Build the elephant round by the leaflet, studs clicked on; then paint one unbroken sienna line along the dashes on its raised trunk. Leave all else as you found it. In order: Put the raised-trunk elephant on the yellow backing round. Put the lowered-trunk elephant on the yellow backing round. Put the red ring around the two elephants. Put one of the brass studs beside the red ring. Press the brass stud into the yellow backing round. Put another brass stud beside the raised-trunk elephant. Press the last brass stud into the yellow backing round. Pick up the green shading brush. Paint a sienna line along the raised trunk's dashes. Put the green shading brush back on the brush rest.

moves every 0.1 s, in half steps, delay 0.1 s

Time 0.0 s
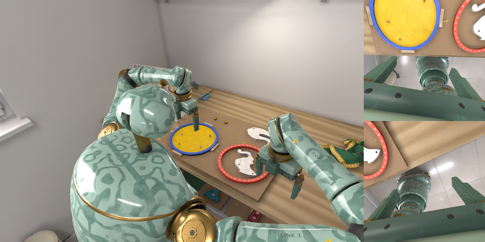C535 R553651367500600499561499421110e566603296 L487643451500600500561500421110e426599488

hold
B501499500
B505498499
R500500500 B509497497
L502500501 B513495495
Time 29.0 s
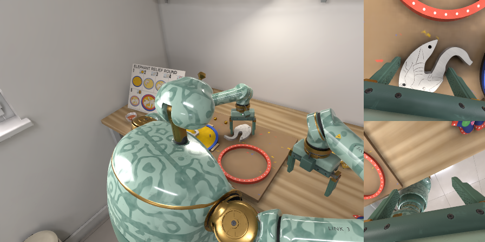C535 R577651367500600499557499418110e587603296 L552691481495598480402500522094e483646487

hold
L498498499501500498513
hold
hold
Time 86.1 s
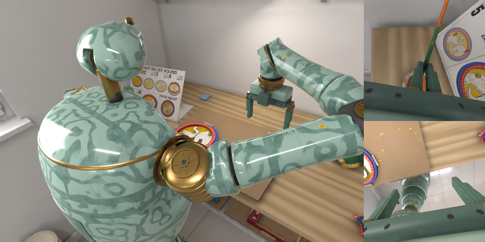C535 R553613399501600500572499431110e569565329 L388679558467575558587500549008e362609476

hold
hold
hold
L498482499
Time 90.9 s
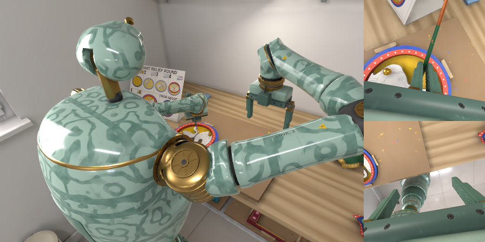C535 R553613398501600500572499431110e569565329 L493674500488581558598500520008e428635472

L498502509
L498502509
L498502509
L498502509
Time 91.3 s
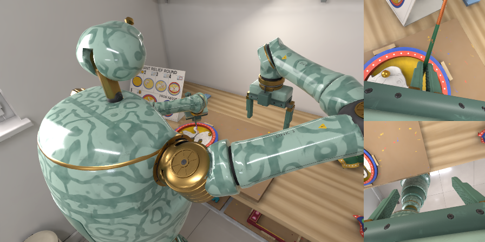C535 R553613399501600500572499431110e569565329 L493675502488581558598500520008e427634472

L498502509
L498502509
L495502509
L497502508
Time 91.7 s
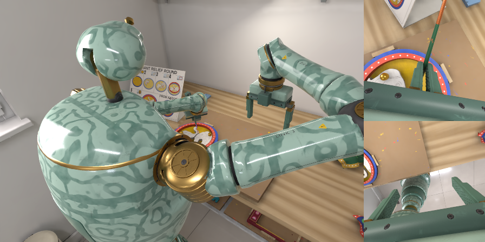C535 R553613399501600500572499431110e569565329 L492675504488581558598500520008e427634473

L497502508
L497500508
L497500508
L495500506
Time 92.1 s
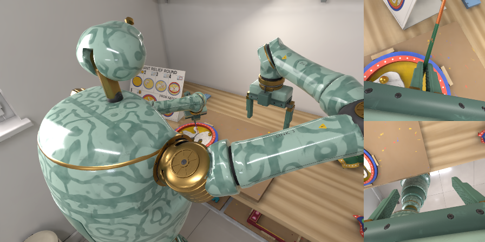C535 R553613399501600500572499431110e569565329 L492675505488581558598500520008e426633473

L495500506
L496502505
L497502508
L495502509
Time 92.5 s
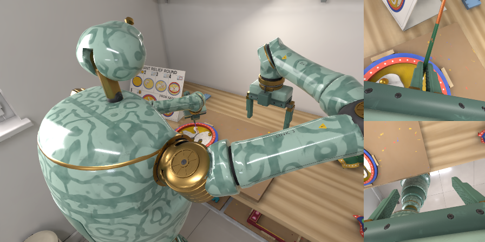C535 R553613399501600500572499431110e569565329 L491676506488581558598500520008e426633474

L495502509
L495500506
L495500506
L496500505
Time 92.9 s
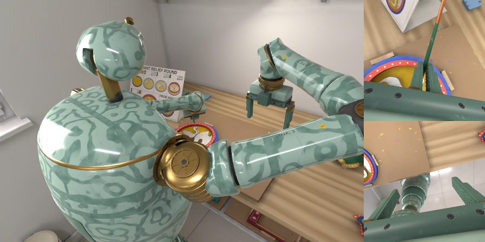C535 R553613399501600500572499431110e569565329 L490676508488581558598500520008e425633474

L497502508
L497502508
L495502506
L495500506
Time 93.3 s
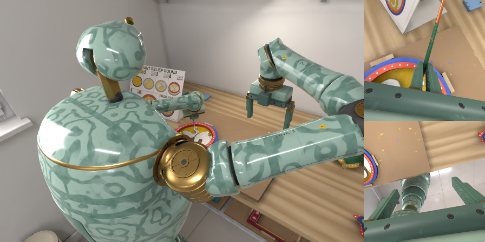C535 R553613399501600500572499431110e569565329 L490676509488581558598500520008e424633475

L495500506
L497502508
L499502507
L499500507
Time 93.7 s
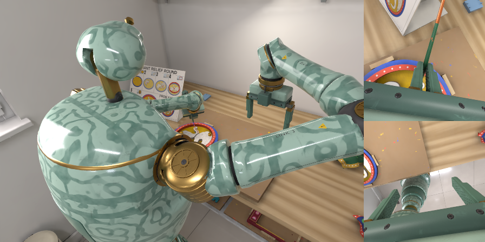C535 R553613399501600500572499431110e569565329 L489676510488581558598500520008e424632475

L499500507
L499502507
L499502507
hold
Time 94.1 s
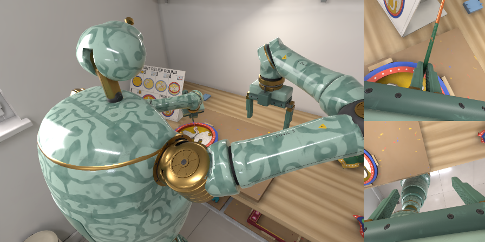C535 R553613399501600500572499431110e569565329 L489677512488581558598500520008e424632476

L498498503e498494506
L499484502
L498470499500502500500
L498468493493506502500
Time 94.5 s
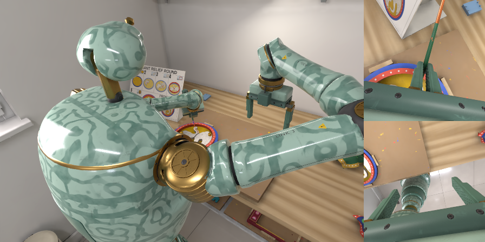C535 R553613399501600500572499431110e569565329 L489674512488581558598500519008e423631477

L496474489488510503500
L494482485481516505500
L491488483475520506500
L490492477473522505500
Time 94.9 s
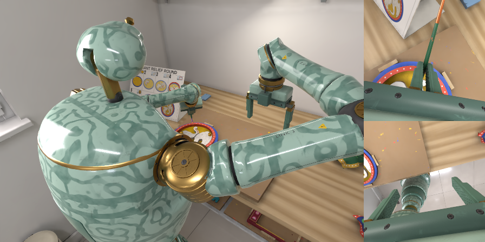C535 R553613399501600500572499431110e569565329 L488670509491587548600505508008e421629479

L490494477475522503500
L490494477475524503500
L490492480475524503500
L490492480476524501500
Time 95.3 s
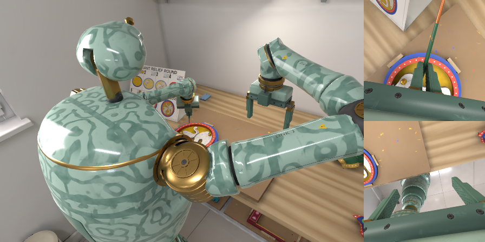C535 R553613399501600500572499431110e569565329 L486668504497595530599507488008e417627480

L492492478474524500500
L490492477476524499500
L490492480478524498500
L494496488486516499500
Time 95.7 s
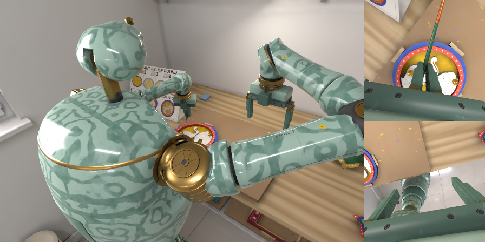C535 R553613399501600500572499431110e569565329 L484667500502599514595502470008e413626482

hold
hold
hold
L497496495496504499500
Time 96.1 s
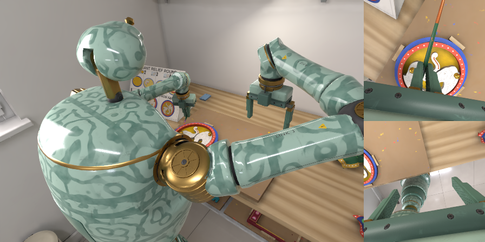C535 R553613399501600500572499431110e569565329 L484667500502599512595502469008e413626482

L495496491493508499500
L498496493494506498500
L500498497
hold
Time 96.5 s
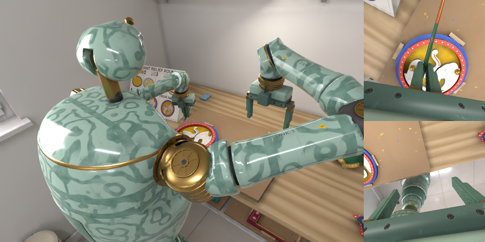C535 R553613399501600500572499431110e569565329 L484666498504600508594500465008e412626482

hold
L493484502499502502500
L488468503498504503500
L482450506495504503500
